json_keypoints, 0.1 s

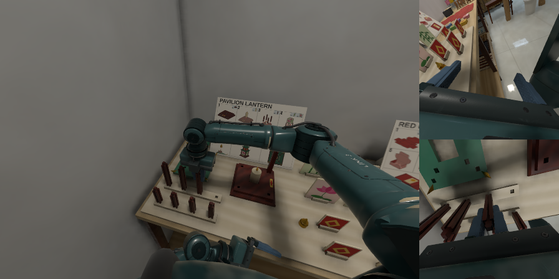R 474 -78 128, 0 0 -100, -52 -85 0, 18. L 163 -195 58, -44 -81 -39, -60 58 -55, 110. Base. Camera 113 -22 589, 76 -20 -62, -26 -97 0
{"right": {"points": [473.4, -78.0, 248.0, 483.4, -62.0, 128.0, 463.8, -94.3, 128.0]}, "left": {"points": [215.0, -97.1, 105.0, 123.7, -156.6, 22.9, 201.7, -232.5, 94.0]}, "base": [0.0, 0.0, 0.000]}

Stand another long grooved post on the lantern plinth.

{"right": {"points": [473.4, -78.2, 250.0, 478.8, -69.6, 130.0, 468.4, -86.7, 130.0]}}
